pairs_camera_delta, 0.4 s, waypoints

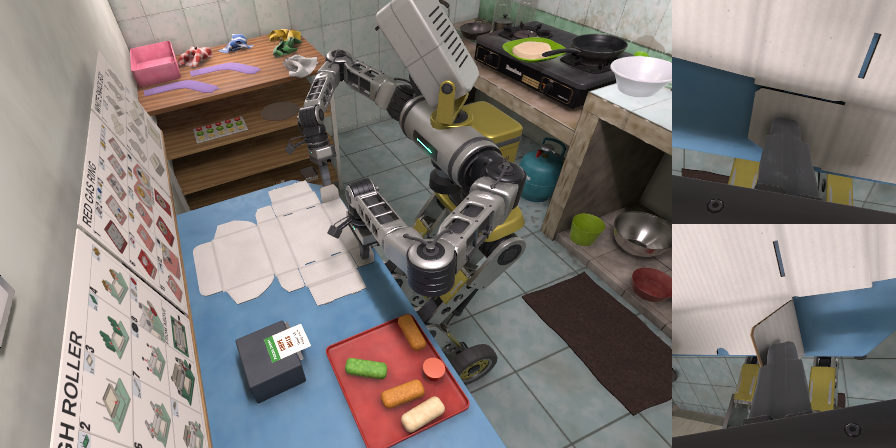R -27 -123 1266, 22 91 36, -30 -29 91, 0. L 77 80 1105, 9 73 67, -35 -61 71, 0. Base. Camera 832, -9 -73 -68

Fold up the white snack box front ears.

R: position x=+16 y=+36 z=-18 rotation rx=+11.0 ry=-3.7 rz=+2.5 | L: position x=+0 y=+3 z=+4 rotation rx=+0.5 ry=+0.1 rz=+0.0 | base forward=+0 left=+0 turn_left=+0.0
